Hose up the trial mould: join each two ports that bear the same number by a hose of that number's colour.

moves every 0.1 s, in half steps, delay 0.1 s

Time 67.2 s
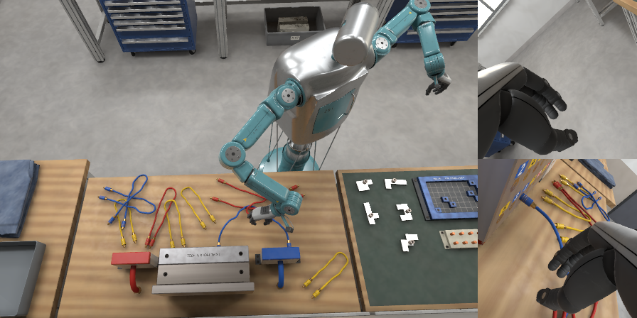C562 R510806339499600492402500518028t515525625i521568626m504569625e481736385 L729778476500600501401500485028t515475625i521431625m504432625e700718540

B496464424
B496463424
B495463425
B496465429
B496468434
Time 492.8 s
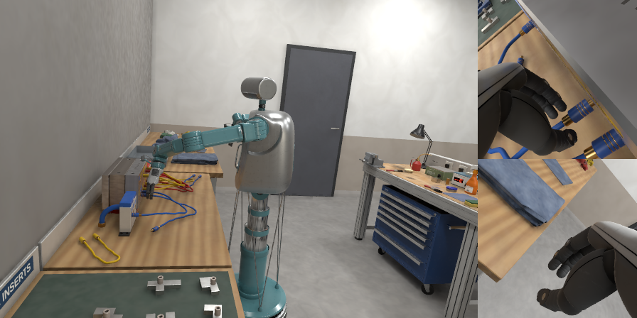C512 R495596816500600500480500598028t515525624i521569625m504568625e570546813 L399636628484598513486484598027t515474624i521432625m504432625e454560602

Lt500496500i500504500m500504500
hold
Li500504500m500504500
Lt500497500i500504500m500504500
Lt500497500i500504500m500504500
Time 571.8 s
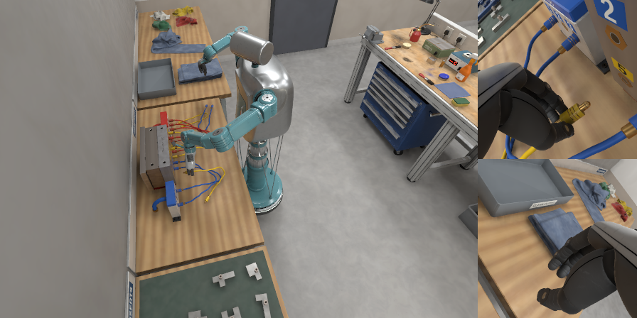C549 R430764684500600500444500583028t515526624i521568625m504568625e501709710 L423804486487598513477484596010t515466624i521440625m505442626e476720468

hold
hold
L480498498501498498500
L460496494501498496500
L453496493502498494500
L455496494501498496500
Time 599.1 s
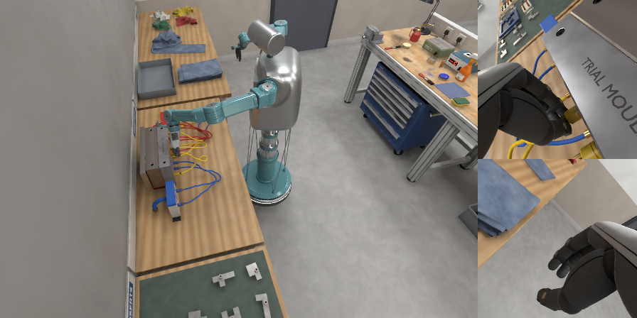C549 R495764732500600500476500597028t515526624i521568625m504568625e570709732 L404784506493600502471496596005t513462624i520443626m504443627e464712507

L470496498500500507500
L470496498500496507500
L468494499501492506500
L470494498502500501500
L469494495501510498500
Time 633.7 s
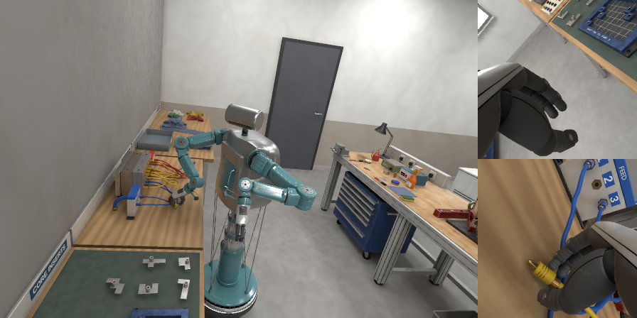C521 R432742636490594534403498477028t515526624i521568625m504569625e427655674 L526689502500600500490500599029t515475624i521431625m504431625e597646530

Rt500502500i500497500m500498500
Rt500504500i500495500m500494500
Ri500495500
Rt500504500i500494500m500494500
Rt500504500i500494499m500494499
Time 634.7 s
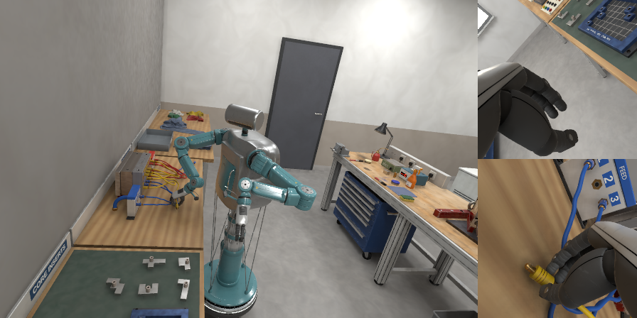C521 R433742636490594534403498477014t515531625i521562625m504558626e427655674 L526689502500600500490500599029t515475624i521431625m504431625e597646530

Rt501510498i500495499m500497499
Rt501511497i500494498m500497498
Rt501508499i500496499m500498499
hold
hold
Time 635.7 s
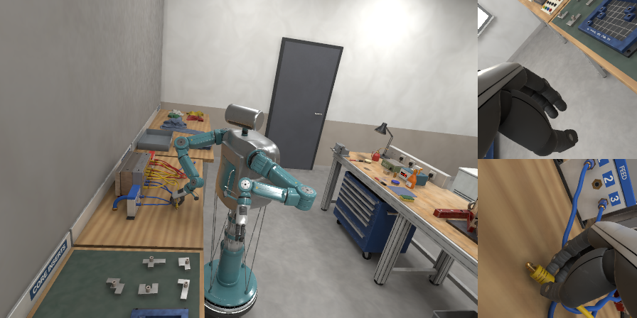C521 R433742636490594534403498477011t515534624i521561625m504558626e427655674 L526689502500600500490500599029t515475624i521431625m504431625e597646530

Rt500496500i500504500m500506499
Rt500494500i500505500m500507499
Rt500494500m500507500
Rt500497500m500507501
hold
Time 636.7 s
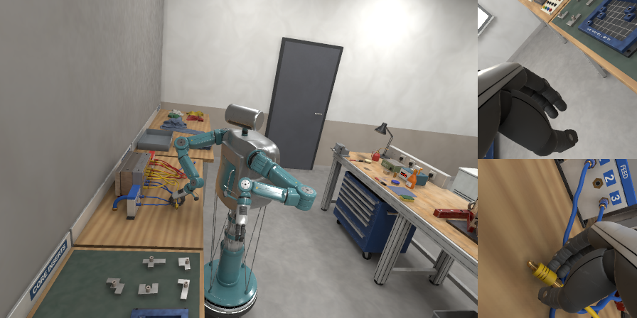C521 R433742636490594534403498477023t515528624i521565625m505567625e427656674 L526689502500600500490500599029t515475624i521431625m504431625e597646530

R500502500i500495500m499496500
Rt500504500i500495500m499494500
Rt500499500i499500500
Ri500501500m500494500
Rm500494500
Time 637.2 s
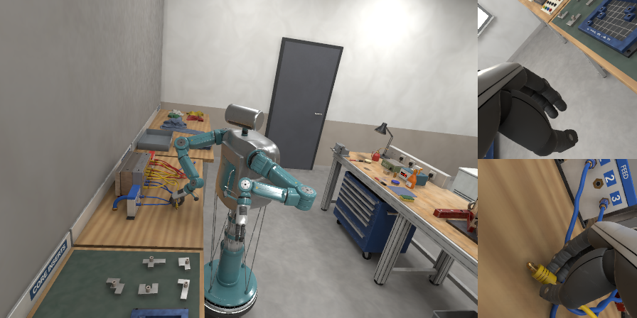C521 R433743636490594534403498477015t515531624i521563626m504561626e427656674 L526689502500600500490500599029t515475624i521431625m504431625e597646530

Rm500494500
Rt500501500i500498500m500498499
Rt502516495i499489496m501494496
Rt504531488i499479492m501490494
Rt505540480i498474488m501486493
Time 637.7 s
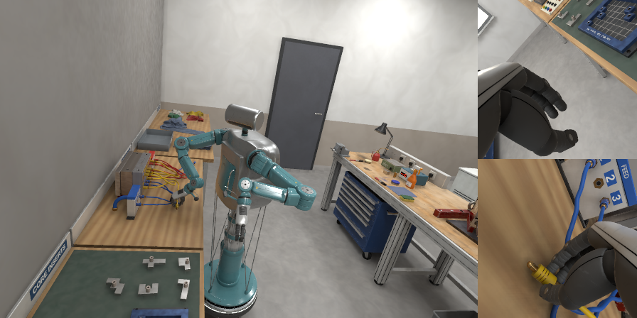C521 R433743636490594534403498477011t515533624i521560625m504558625e427656674 L526689502500600500490500599029t515475624i521431625m504431625e597646530

hold
hold
Rm500485493
Rt505539480i496475488
hold
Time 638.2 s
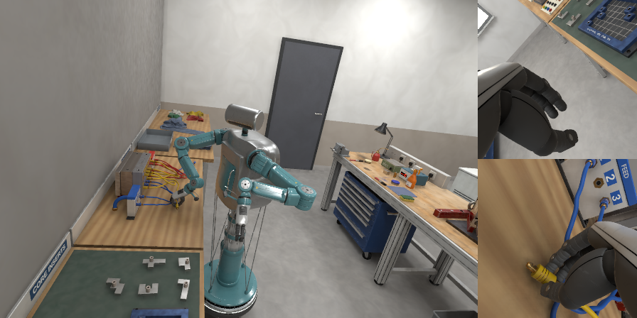C521 R433743636490594534403498477010t514534624i523559625m504558625e427656674 L526689502500600500490500599029t515475624i521431625m504431625e597646530

hold
R500478500498500499500
R499456502
R499442502494500499500
R499438502490500497500e485456526
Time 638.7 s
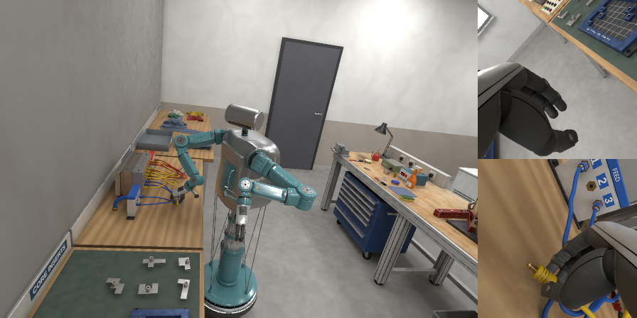C521 R433735636491594532403498477010t514534624i522559625m504558626e425651677 L526689502500600500490500599029t515475624i521431625m504431625e597646530

R498424503482500494500e483446541
R496412507478504494500e480438558
R492406518478512494500e484444572
R485404530480522495500e492446574
R478402545486536496500e495446576
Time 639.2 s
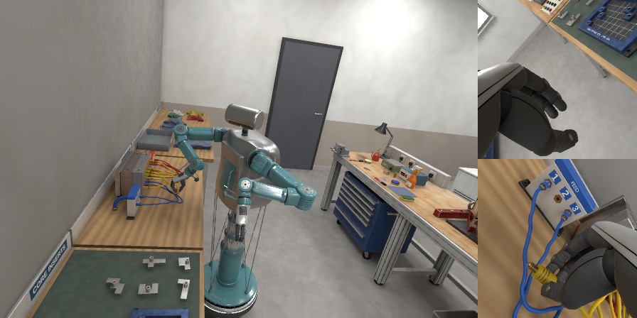C521 R431713639497599514401499485010t514534624i522559625m504558626e421637693 L526689502500600500490500599029t515475624i521431625m504431625e597646530

R472402560492548498500e502450573
R466414570494556499500e508454570
R460430576496558500500e512442567
R453450584498558499500e519458571
R450468589498558499500e521480579
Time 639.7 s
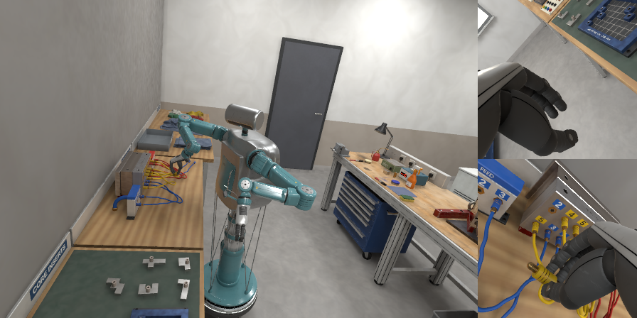C521 R422692657503600507406501533010t514534624i522559625m504558626e424623712 L526689502500600500490500599029t515475624i521431625m504431625e597646530

R446486596497558501500e524504586
R443498601496556502500e530510584
R442506603496556502500i498474488m501483492e533516579
R441508602496558502500e532518568
R441514597498558503500e529516554
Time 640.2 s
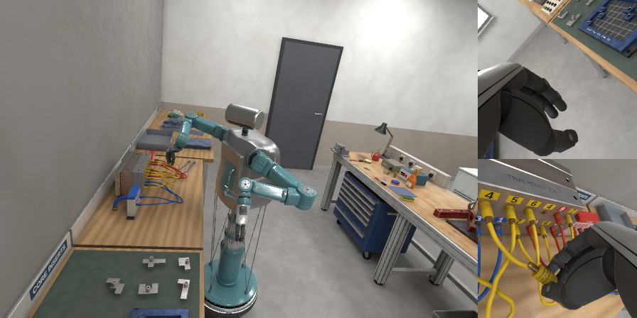C521 R407691683505600500435503576009t514534624i520559625m502557626e432626734 L526689502500600500490500599029t515475624i521431625m504431625e597646530

R443520590498556503500t507540480i500473487
R447528571498550503500
R453536553501544503500
R455548534501540503500
R457558521501538503500
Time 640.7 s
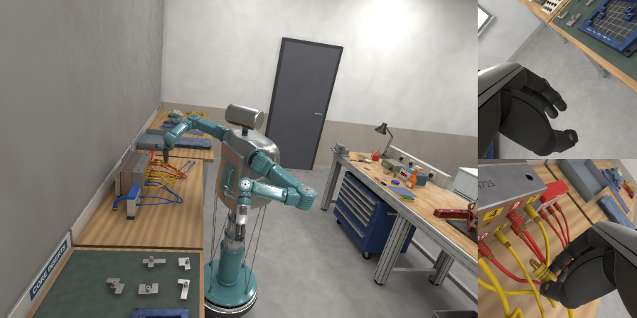C521 R394699700502600496475504597009t517534624i519560626m502555626e434631738 L526689502500600500490500599029t515475624i521431625m504431625e597646530

R463558511502534501500
R472548504500526500500
R485528498t503540479i500471486m503486493
hold
R499500497501500503500
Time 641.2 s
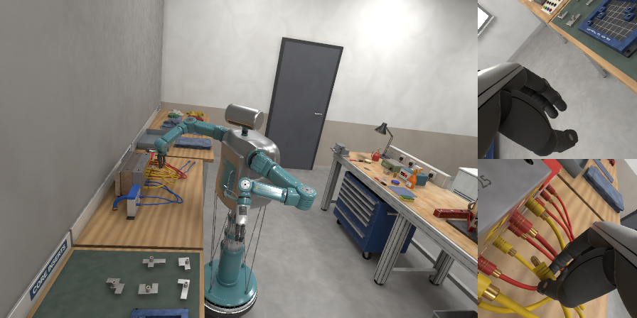C521 R387709702501600496494504600008t520534624i520561626m502553625e430635731 L526689502500600500490500599029t515475624i521431625m504431625e597646530

R500500500
Re498494496
hold
hold
hold
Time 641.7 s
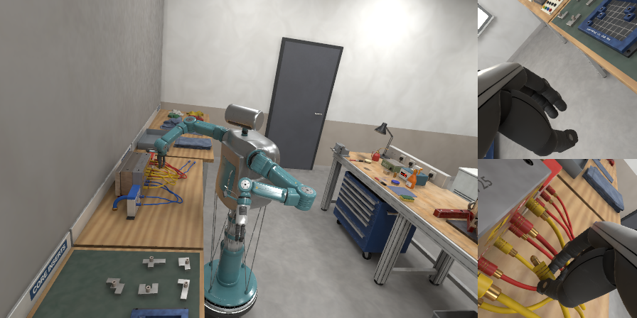C521 R387709702500600496494504600008t520534624i521561626m502553625e430634731 L526689502500600500490500599029t515475624i521431625m504431625e597646530

R491498499500488500500
R480498498500478500500
R476500498500474500500
R478500499500472500500
R479498497500474500500
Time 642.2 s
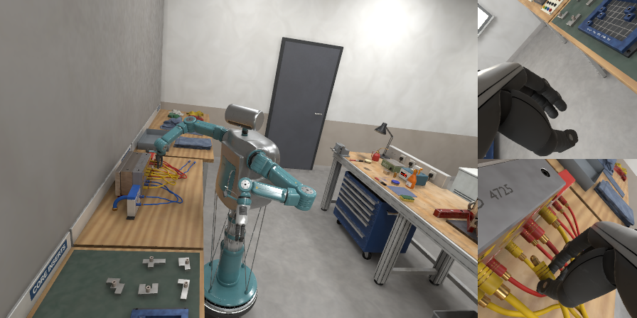C521 R383709701501600496477504597008t521534624i521561626m502553625e430634731 L526689502500600500490500599029t515475624i521431625m504431625e597646530

R480498498499478502500
R488498497499486502500
hold
R500500500
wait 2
R500500500502498501500
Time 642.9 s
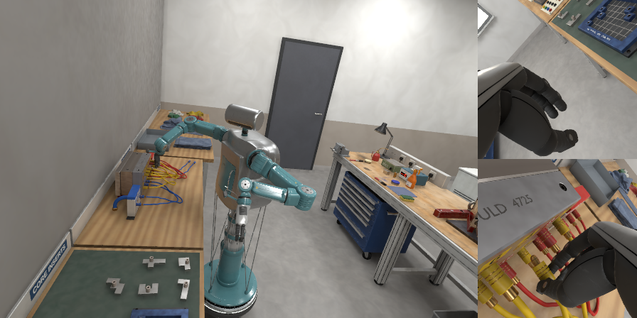C521 R380709701501600496467504594008t521534624i521561626m502553625e430634732 L526689502500600500490500599029t515475624i521431625m504431625e597646530

R492500498
R482500492
R476500490
R478500494501498498500
R483500497
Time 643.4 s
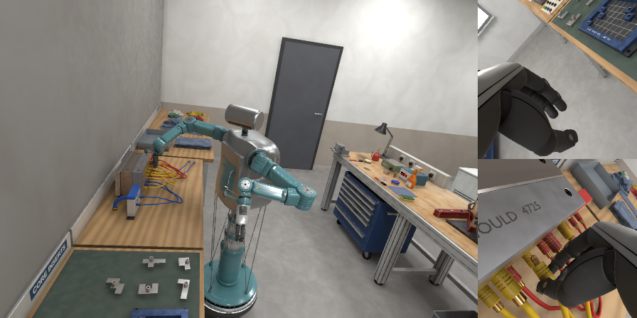C521 R376709699500600497466503594008t521534624i521561626m502553625e429634729 L526689502500600500490500599029t515475624i521431625m504431625e597646530

R484498500500500500500
R484498500499504502500
R481498501
R479498500501502503500
hold
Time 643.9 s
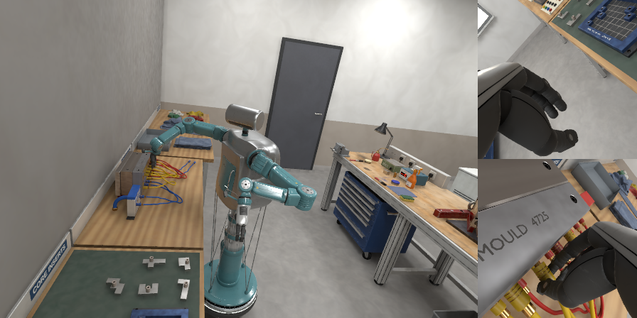C521 R374709699501600497468503595008t520533624i521560626m502553625e428634726 L527689502500600500490500599029t515475624i521431625m504431625e597646530

Rt502542478i499470486m503487493
hold
hold
R488498500498502503500t501538482i500474488m503489494
Rt499521492i500487494m502499497
Rt497499499i501503499m501511500
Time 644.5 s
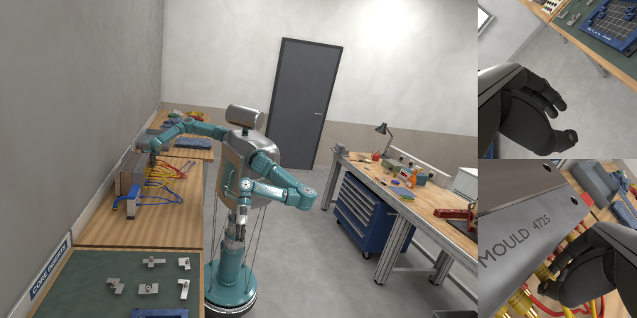C521 R373709699501600497469503595009t518533625i519560626m503554625e428635726 L527689502500600500490500599029t515475624i521431625m504431625e597646530

R488498500t497492499i501509499m500513500
Rt498491500i502510500m500516501
Rt499492500i502508500m501510501
Rt500496500i501503500m501504500
Rt500499500i500499500m501503500
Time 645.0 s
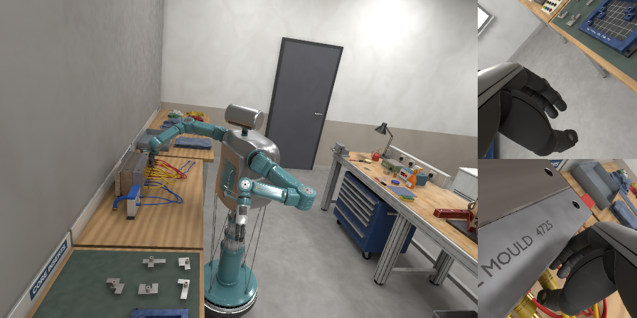C521 R372708699500600496469503595031t515523624i521571625m504568625e427634726 L527689502500600500490500599029t515475624i521431625m504431625e597646530

R505504503500504504500t500501500
R518506506497514512500m500503501e509494517
R528510507493522519500m500503501
R529510505491524523500
R522510506494520518500m500501501
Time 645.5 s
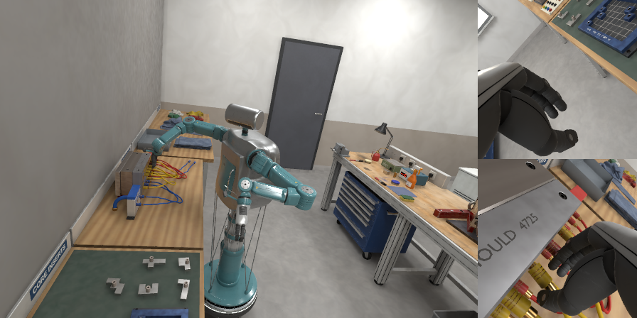C521 R376710700486599494481503598031t515524624i521569625m505570625e429634730 L526689503500600500490500599029t515475624i521431625m504431625e597646530

R512506503
Rm499500500
hold
Rt500504500i500495500m500494500
Rm500495500
Rt500504500i500495500m500495500
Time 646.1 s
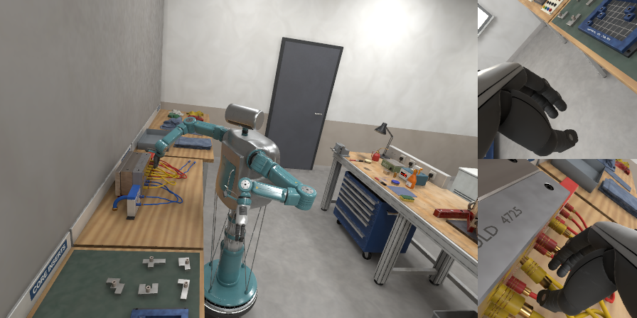C521 R377711700483598494485504599027t515525624i521567626m504567626e430635731 L526689502500600500490500599029t515475624i521431625m504431625e597646530

Rt500499500i500495500m500494500
Ri500495500m500495500
Ri500495500m500494500
Ri500494500m500494500
Ri500494500m500494500
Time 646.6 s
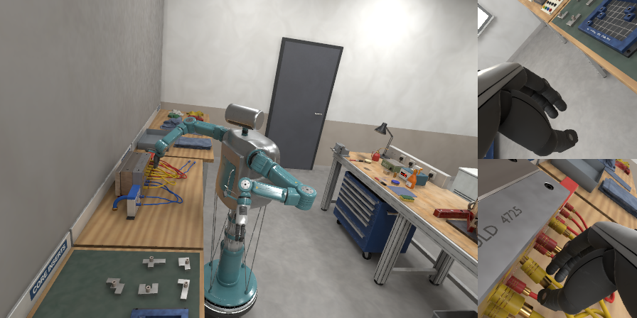C521 R377711700483598494485504599019t515525624i521559626m504559626e430635731 L526689503500600500490500599029t515475624i521431625m504431625e597646530

Ri500494500m500494500
Ri500494499m500494499
Rt501512498i500493497m500496498
Rt500504500i500497500m500498500
Rt501506499i500498499m500499499
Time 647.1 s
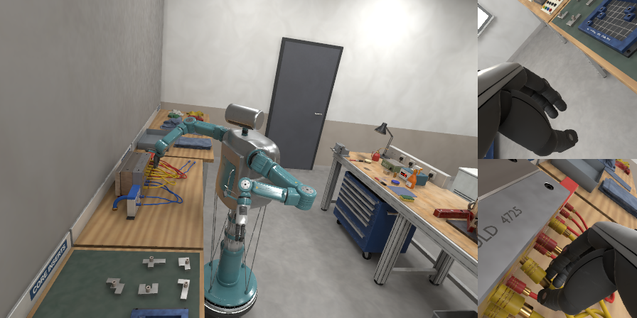C521 R377711700483598494485504599008t515527624i521551625m504551624e430635731 L526689502500600500490500599029t515475624i521431625m504431625e597646530

Rt503522493i498486494m500493497
Rt505539483i497474486m501487493
Rt506544478i498471483m501486493
Rt506537483i499475487m501490495
Rt505536484m501489495
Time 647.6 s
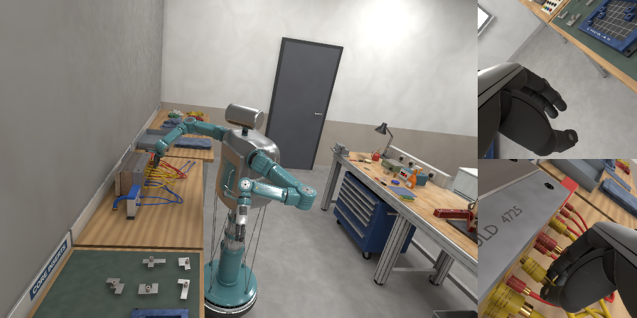C521 R377711700483598494485504599003t514531624i521550625m504548624e430635731 L526689502500600500490500599029t515475624i521431625m504431625e597646530

Rt506540480i497472484m501487493
Rt507544477i496469482m499485492
hold
R496498502501500494500t507545476m501485491
R493496505503500483500t507546476i496469481m501484491
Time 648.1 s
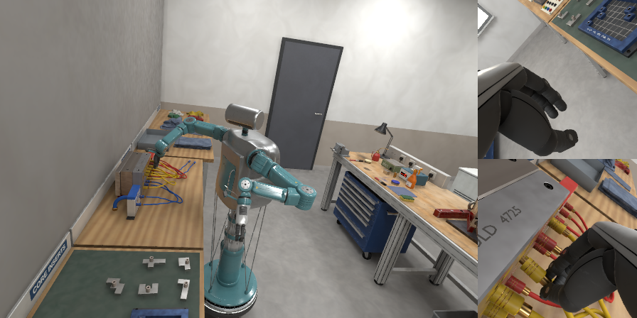C521 R377711701483598494485504599003t514530624i521549625m505547624e430635731 L526689503500600500490500599029t515475624i521431625m504431625e597646530

R487494502504500481500
R485494498
R480494495i495469481
R475494495498500503500
R470494492497500505500
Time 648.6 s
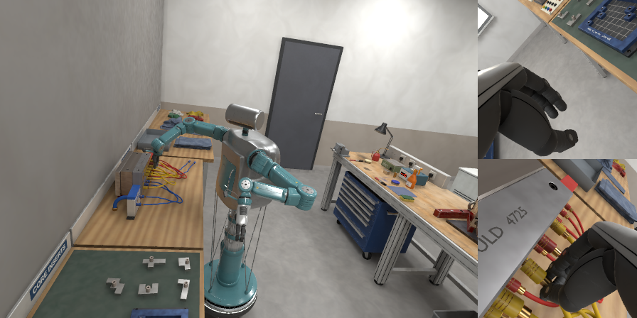C521 R377710701494600496486503599003t514529624i521549625m504547625e428635727 L527689503500600500490500599029t515475624i521431625m504431625e597646530

R466492492498500508500
R464492491
hold
R474496494497500505500
R488500500499500502500
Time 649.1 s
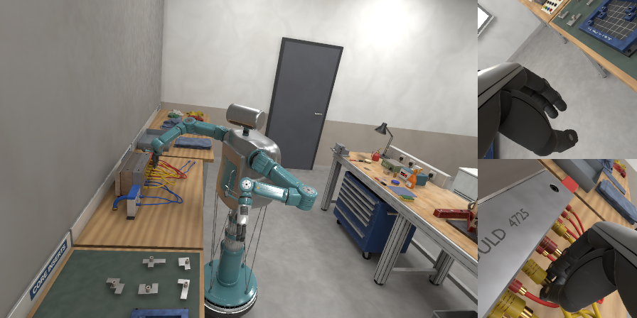C521 R377710701494600496485503599003t514529624i521549625m504546625e428635727 L527689503500600500490500599029t515475624i521431625m504431625e597646530

R495502504500502500500
R495502501
Rt508548475
hold
hold
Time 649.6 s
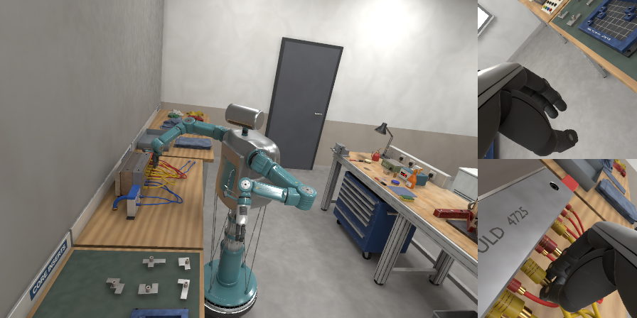C521 R377710701494600495486504599003t514530624i522549625m504547625e428635728 L527689502500600500490500599029t515475624i521431625m504431625e597646530

R486498496501500503500
R480496495500500504500
R475492492499500506500
R470492492
R470492492497500505500
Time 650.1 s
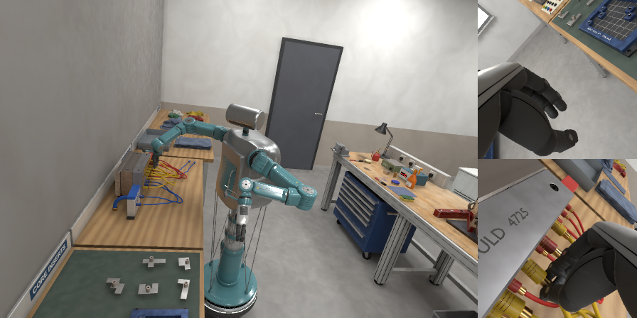C521 R377710701494600496486503599003t514529624i522549625m504547625e428635727 L527689503500600500490500599029t515475624i521431625m504431625e597646530

hold
hold
R466492494498500508500
R462492494
R463492492498508508500e490494481
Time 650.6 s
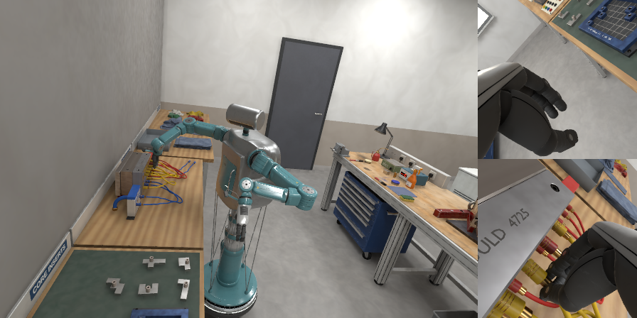C521 R376710701494600495485504599003t514529624i521549625m504546625e428635727 L527689503500600500490500599029t515475624i521431625m504431625e597646530

R465492489499512506500e491492479
R464492491498504503500e492492482
R463492492498492499500e495494488
R464492495497486505500
R465494496496486514500
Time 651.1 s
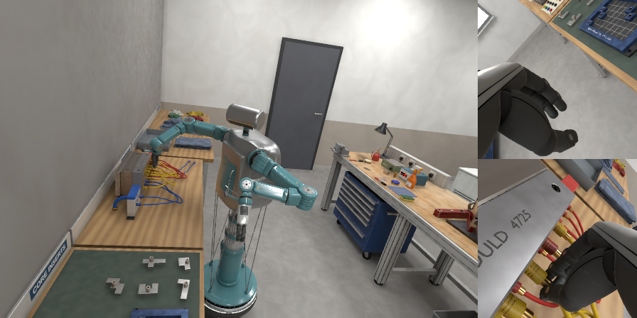C521 R376710701497600495483504599003t514529624i521549625m504546625e428634726 L527689503500600500490500599029t515475624i521431625m504431625e597646530

R467494493496498519500
R469496489495508516500
R473492487498510508500
R472492488497504501500
R472492488498502499500
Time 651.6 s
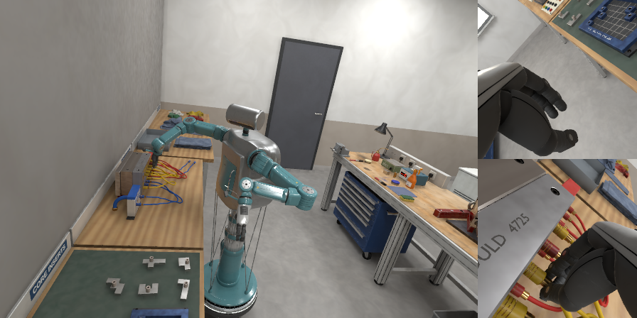C521 R375710701492600495485504599003t514530624i522549625m504547625e428635728 L527689503500600500490500599029t515475624i521431625m504431625e597646530

R472492488
hold
hold
R482494492
R490498494500500504500
R498500496500502500500
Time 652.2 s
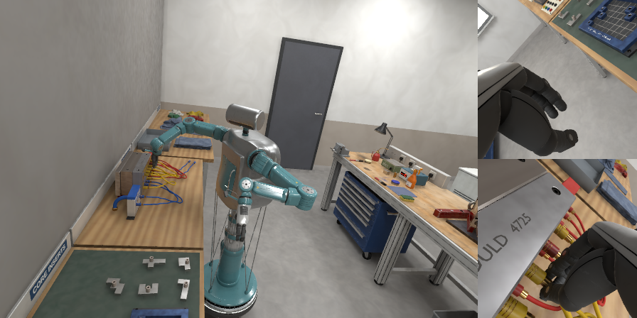C521 R375710702493600495485504599003t514530624i522549625m504547625e428635728 L527689503500600500490500599029t515475624i521431625m504431625e597646530

R504502498
R504502498500502500500
R502500497
hold
hold
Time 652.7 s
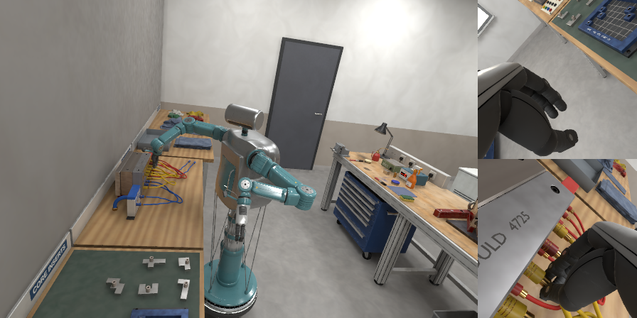C521 R376710701493600496486503599003t514530624i522549625m504547625e428635728 L526689503500600500490500599029t515475624i521431625m504431625e597646530

Rt507544478i496473484m501488492
R503496499t504526490i498490494m500501497
R509480501t502504499i500511500m500514500
R521462503t501495500i501517501m500520501
R542452508504500500500t501492501i500520500m500519501
R557456510i499513500m500510501
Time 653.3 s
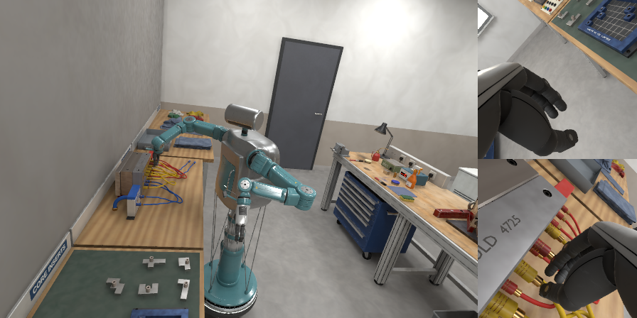C521 R380704702493600497486502599022t515528624i522565626m504565625e430632732 L526689502500600500490500599029t515475624i521431625m504431625e597646530

R555468509504500500500t500497500i499504499m500503500
R544480505e515488525
R526490503i500498500
hold
hold
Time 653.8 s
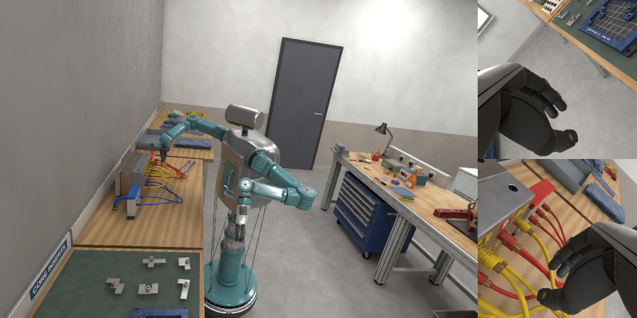C521 R390699703493600499486500599028t515526624i521568625m504569626e434630737 L526689502500600500490500599029t515475624i521431625m504431625e597646530

R498500499
hold
hold
R492502493496500502500
R485504489493500505500
R488504493494500506500
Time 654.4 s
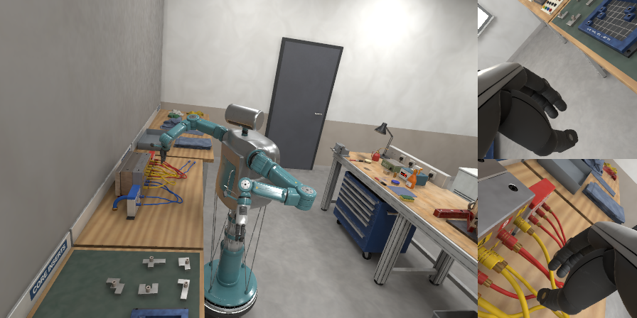C521 R388699702492600497486502599028t515526624i521568625m504569626e433631737 L526689502500600500490500599029t515475624i521431625m504431625e597646530

hold
R500500500
hold
R497500498
R480506495499502497500
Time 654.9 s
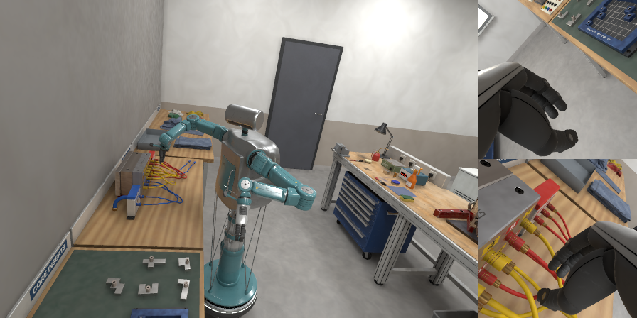C521 R387699702490599495486503599028t515526624i521568625m504569626e433631737 L526689502500600500490500599029t515475624i521431625m504431625e597646530

R463514492500504496500
R455520490501504494500
R458524492500504496500
R469524494499502497500
R480526498
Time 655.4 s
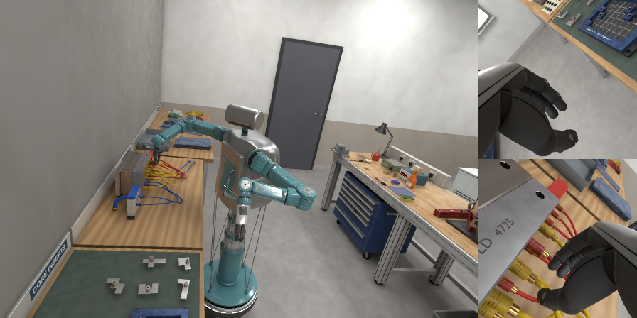C521 R377705700494600495489504599028t515526624i521568625m504569626e429633728 L526689502500600500490500599029t515475624i521431625m504431625e597646530

R488526497500500500500
R494526499
R497516498
R499506502
hold
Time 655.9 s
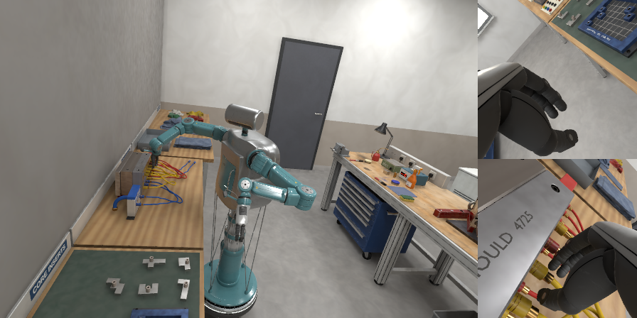C521 R376709700494600495489504599028t515526624i521568625m504569626e427635726 L526689502500600500490500599029t515475624i521431625m504431625e597646530

Rt500502500i500497500m500497500
Rt500504500i500495500m500494500
Ri500495500
Rt500503500i500495500m500494500
Rt500503500i500495500m500494500
Rt500503500i500495500m500494500
